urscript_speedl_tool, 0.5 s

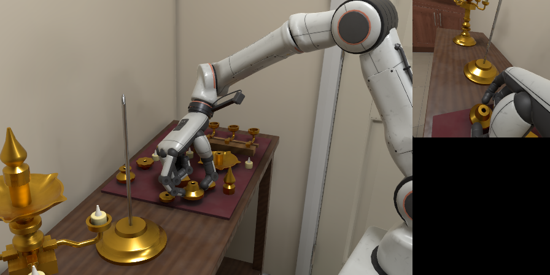R -20 570 927, 21 93 -31, -81 -1 -59, 28, tips 23 32 159, 24 99 158, 9 64 89, -15 61 80, -31 60 72. Base. Camera 1345, 1 42 91, 100 -2 0

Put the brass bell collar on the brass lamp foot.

speedl(in_tool([0.087, 0.090, -0.190, -0.16, 0.00, 0.41]), a=5)
rq_move(230)
set_thumb([0.000, 0.000, 0.000])
set_index([-0.002, 0.002, 0.002])
set_middle([0.000, 0.000, 0.000])
set_ring([0.000, 0.000, 0.000])
set_little([0.000, 0.000, 0.000])
set_base([0.000, 0.000, 0.000])
